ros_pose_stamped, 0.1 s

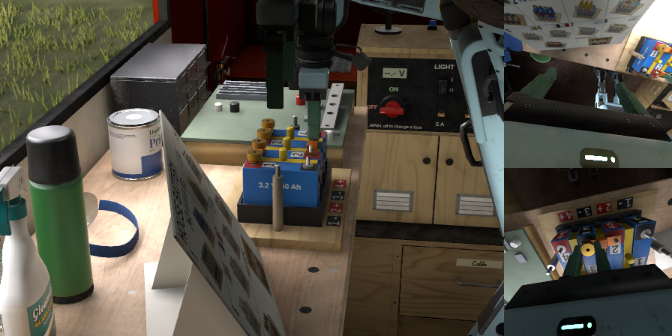R 367 -23 152, -1 1 -100, -4 100 1, 23. L 375 339 345, 0 0 -100, 0 -100 0, 110. Base. Camera 229 1389 669, 16 -91 -39, -99 -17 -2
right_pose: {position: {x: 0.3665, y: -0.0232, z: 0.1517}, orientation: {x: 0.022, y: -1.000, z: -0.004, w: 0.003}}
right_gripper: {position: 0.0233}
left_pose: {position: {x: 0.3748, y: 0.3390, z: 0.3446}, orientation: {x: 1.000, y: 0.000, z: -0.001, w: 0.000}}
left_gripper: {position: 0.1100}
base: {forward: 0.0000, left: 0.0000, turn_left: 0.000}

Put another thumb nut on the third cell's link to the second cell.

right_pose: {position: {x: 0.3674, y: -0.0236, z: 0.1508}, orientation: {x: -0.233, y: -0.972, z: -0.005, w: 0.001}}
right_gripper: {position: 0.0004}
left_pose: {position: {x: 0.3753, y: 0.3388, z: 0.3452}, orientation: {x: 1.000, y: 0.000, z: -0.001, w: 0.000}}
